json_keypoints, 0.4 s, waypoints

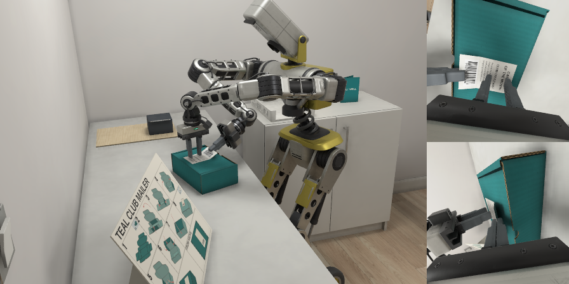R 445 -23 898, 91 3 -42, -42 2 -91, 0. L 524 -26 902, 0 1 -100, 100 -6 0, 28. Base. Camera 1290 1263 1534, -51 -78 -37, -82 57 -5
{"right": {"points": [336.6, -26.6, 948.2, 449.5, -22.7, 906.6, 441.1, -22.3, 888.5]}, "left": {"points": [524.9, -27.1, 1022.1, 548.5, -28.0, 902.0, 500.2, -24.9, 902.2]}, "base": [0.0, 0.0, 0.000]}

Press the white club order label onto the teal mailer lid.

{"right": {"points": [333.7, -25.8, 952.9, 449.8, -22.0, 917.9, 434.9, -21.3, 886.2]}, "left": {"points": [525.2, -26.8, 1005.6, 549.1, -27.9, 885.5, 500.7, -24.9, 885.6]}}
